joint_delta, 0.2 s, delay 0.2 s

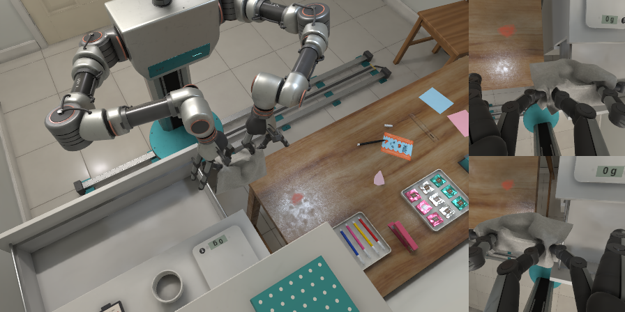R joints 103 30 -88 106 95 -82 158, 616 -83 949, 19 19 -96, 16 -97 -16, 1, tips 0 -12 145, 23 100 132, 0 6 148, -23 99 132. L joints 107 22 -97 77 -77 77 -42, 621 37 948, 19 -19 -96, -13 -98 17, 2, tips 0 12 146, 23 -100 131, 0 -8 145, -23 -100 131. Torso joints 534. Base. Camera 1046 -300 1857, -42 25 -87, 50 86 1

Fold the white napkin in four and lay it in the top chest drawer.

R500500500501500500501499t500504498i500503498m500491496r500500501 L500500500501500500501498t500496498i500500500m500507497r500501500 B498377501
